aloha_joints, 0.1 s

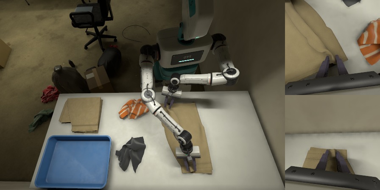R joints 83 13 -91 47 72 -50 54, 760 -107 852, 57 15 -81, -17 -94 -30, 32. L joints 97 -8 -102 105 -106 73 -87, 328 -144 848, 26 -17 -95, -41 -91 5, 28. Torso joints 310. Base. Camera 758 -354 1869, -48 3 -88, 17 98 -5
[1.688, -0.147, -1.778, 1.832, -1.842, 1.281, -1.514, 0.22, 1.445, 0.234, -1.581, 0.813, 1.264, -0.867, 0.950, 0.25, 0.310, 0.000, 0.000, 0.000]

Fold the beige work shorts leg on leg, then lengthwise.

[1.681, -0.136, -1.772, 1.835, -1.846, 1.267, -1.515, 0.24, 1.451, 0.226, -1.591, 0.808, 1.251, -0.883, 0.964, 0.27, 0.310, 0.000, 0.000, 0.000]
